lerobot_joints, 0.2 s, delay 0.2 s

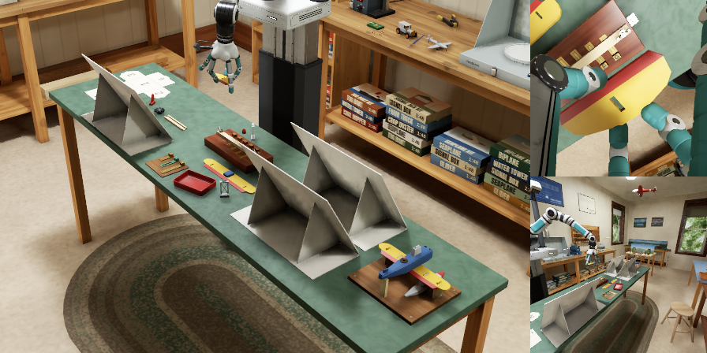R joints -30 42 85 -6 57 -138, 571 283 291, -2 -11 -99, -99 14 0, 41, tips 0 -29 146, 97 -32 142, 17 23 146, -17 23 146, -89 -29 145. Torso joints 868. Base. Camera 2229 2088 1395, -61 -59 -53, -69 72 0
{"j1.pos": -30.5, "j2.pos": 42.2, "j3.pos": 85.4, "j4.pos": -5.7, "j5.pos": 56.9, "j6.pos": -138.4, "grip.pos": 26, "thumb_x.pos": 0.0, "thumb_y.pos": -28.8, "thumb_z.pos": 146.1, "index_x.pos": 96.7, "index_y.pos": -31.5, "index_z.pos": 142.1, "middle_x.pos": 17.0, "middle_y.pos": 22.8, "middle_z.pos": 146.1, "ring_x.pos": -16.6, "ring_y.pos": 22.9, "ring_z.pos": 146.3, "little_x.pos": -88.6, "little_y.pos": -29.2, "little_z.pos": 145.2, "t1.pos": 868.1, "forward.pos": 0.0, "left.pos": 0.0, "turn_left.pos": 0.0}

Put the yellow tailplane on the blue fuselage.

{"j1.pos": -30.4, "j2.pos": 42.3, "j3.pos": 85.3, "j4.pos": -5.7, "j5.pos": 56.9, "j6.pos": -138.4, "grip.pos": 17, "thumb_x.pos": 0.0, "thumb_y.pos": -16.1, "thumb_z.pos": 140.1, "index_x.pos": 99.2, "index_y.pos": -32.3, "index_z.pos": 140.4, "middle_x.pos": 11.6, "middle_y.pos": 12.7, "middle_z.pos": 141.6, "ring_x.pos": -11.3, "ring_y.pos": 12.8, "ring_z.pos": 141.9, "little_x.pos": -89.6, "little_y.pos": -29.4, "little_z.pos": 145.2, "t1.pos": 868.1, "forward.pos": 5.0, "left.pos": 14.8, "turn_left.pos": 0.0}
